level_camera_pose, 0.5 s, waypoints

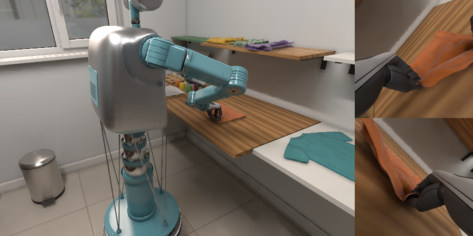R 206 526 1134, 27 95 16, 83 -31 47, 0, tips 16 44 123, 22 50 126, 4 46 125. L 131 455 1315, 5 100 2, -95 5 -31, 0, tips 14 -40 125, 22 -49 125, 4 -48 126. Base. Camera 1328, -1 41 91, 100 2 0
R552632534527595516583469547000t500500500i500500500m500500500 L533614579505600502405505469000t500500500i500500500m500500500 B500500500

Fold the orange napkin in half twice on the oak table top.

R552631533525596515583471547000t504533481i495472485m502488492 Lt507458477i496526485m502514492
